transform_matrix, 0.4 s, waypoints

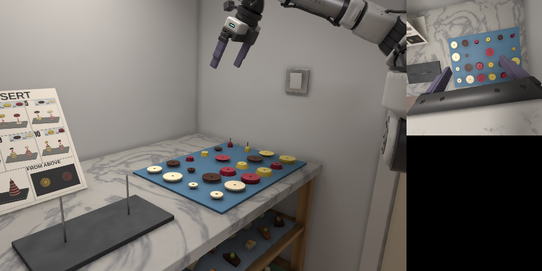R 745 -112 344, 45 5 -89, 14 -99 1, 110. Base. Camera 174 530 352, 70 -67 -25, -69 -72 2
matrix: 0.880 0.142 0.454 0.745 0.132 -0.990 0.054 -0.112 0.457 0.013 -0.889 0.344; gripper: 0.110
base: 0.000 0.000 0.000

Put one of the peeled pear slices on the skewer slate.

matrix: 0.886 0.068 0.459 0.748 0.057 -0.998 0.039 -0.172 0.460 -0.008 -0.888 0.287
